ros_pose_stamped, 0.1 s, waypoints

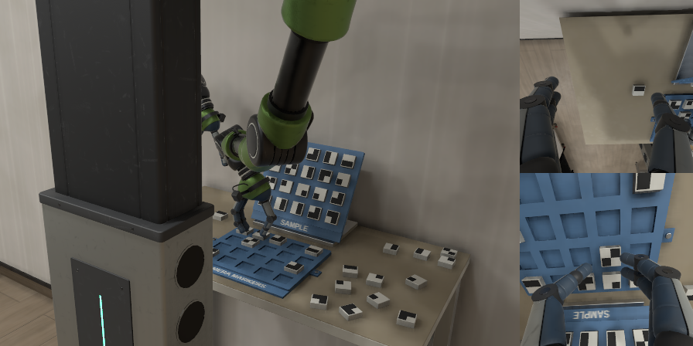R 428 109 57, 0 0 -100, -1 100 0, 40, tips 0 -29 145, 12 27 147, -12 28 146. L 614 401 158, -1 0 -100, -13 -99 0, 126, tips 0 75 145, 12 -74 147, -12 -74 147. Base. Camera -629 -540 632, 81 49 -32, 52 -85 3
right_pose: {position: {x: 0.4285, y: 0.1093, z: 0.0574}, orientation: {x: 0.003, y: -1.000, z: 0.000, w: 0.002}}
right_gripper: {position: 0.0401}
right_thumb: {thumb_x: 0.0000, thumb_y: -0.0294, thumb_z: 0.1454}
right_index: {index_x: 0.0115, index_y: 0.0274, index_z: 0.1467}
right_middle: {middle_x: -0.0115, middle_y: 0.0281, middle_z: 0.1464}
left_pose: {position: {x: 0.6135, y: 0.4006, z: 0.1578}, orientation: {x: 0.998, y: -0.064, z: -0.004, w: 0.002}}
left_gripper: {position: 0.1261}
left_thumb: {thumb_x: 0.0000, thumb_y: 0.0752, thumb_z: 0.1454}
left_index: {index_x: 0.0115, index_y: -0.0741, index_z: 0.1465}
left_middle: {middle_x: -0.0115, middle_y: -0.0741, middle_z: 0.1465}
base: {forward: 0.0000, left: 0.0000, turn_left: 0.000}

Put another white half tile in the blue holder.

right_pose: {position: {x: 0.4353, y: 0.0028, z: 0.0657}, orientation: {x: 0.092, y: -0.996, z: 0.002, w: 0.000}}
right_gripper: {position: 0.0432}
right_thumb: {thumb_x: 0.0000, thumb_y: -0.0304, thumb_z: 0.1454}
right_index: {index_x: 0.0115, index_y: 0.0294, index_z: 0.1467}
right_middle: {middle_x: -0.0115, middle_y: 0.0293, middle_z: 0.1464}
left_pose: {position: {x: 0.6134, y: 0.3997, z: 0.1581}, orientation: {x: 0.998, y: -0.068, z: -0.001, w: 0.000}}
base: {forward: 0.0005, left: -0.0001, turn_left: 0.001}
